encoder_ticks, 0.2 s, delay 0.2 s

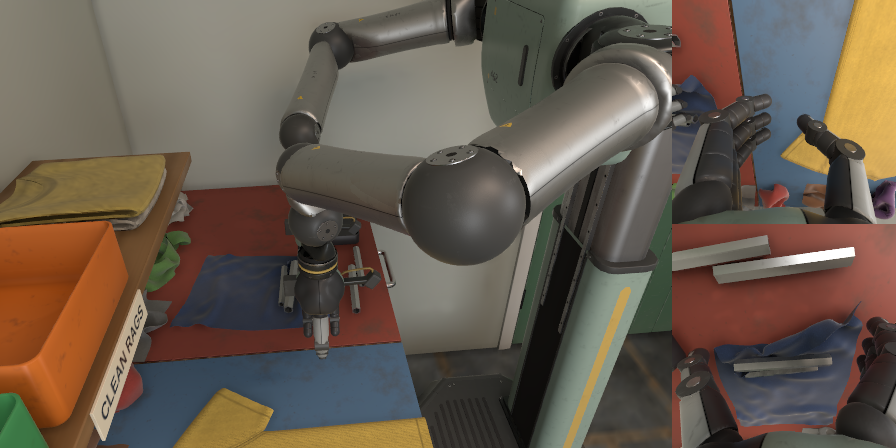R joints 79 17 -106 93 -70 -11 79, 472 -40 848, 0 3 -100, 7 100 3, 126, tips 0 -94 133, 23 91 135, 0 92 135, -23 92 135. L joints 86 43 -104 109 -75 -9 64, 471 210 907, 0 1 -100, 3 100 1, 30, tips 0 25 145, 23 -23 147, 0 -23 147, -23 -23 147. Torso joints 811. Base. Camera 477 799 1511, -5 -84 -54, -100 8 -3
2947,2242,845,3105,1254,1922,2952,126,0,-94,133,23,91,135,0,92,135,-23,92,135,3021,2534,862,3284,1196,1943,2773,30,0,25,145,23,-23,147,0,-23,147,-23,-23,147,811,0,0,2048

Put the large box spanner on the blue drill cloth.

2929,2240,844,3213,1233,1868,3029,126,0,-92,134,23,91,136,0,91,136,-23,90,136,3021,2534,862,3283,1197,1943,2772,30,0,25,145,23,-23,147,0,-23,146,-23,-23,147,811,0,0,2048
